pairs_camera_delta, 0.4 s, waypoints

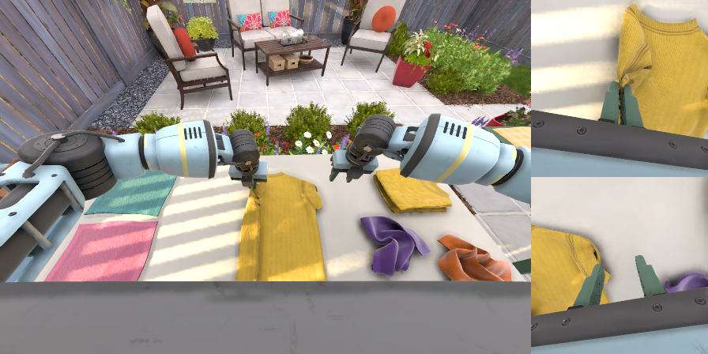R 248 3 595, 0 47 88, 100 6 -3, 45. L -46 28 632, 4 47 88, 100 5 -8, 5. Base. Head 0 52. Camera 1362, 0 -62 -78

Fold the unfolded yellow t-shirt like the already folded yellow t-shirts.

R: position x=+0 y=+0 z=+0 | L: position x=-30 y=-15 z=-15 rotation rx=-0.3 ry=+4.3 rz=-2.1 grip=-1 | base forward=+0 left=+0 turn_left=+0.0 | head pan=+0.2 tilt=+0.0
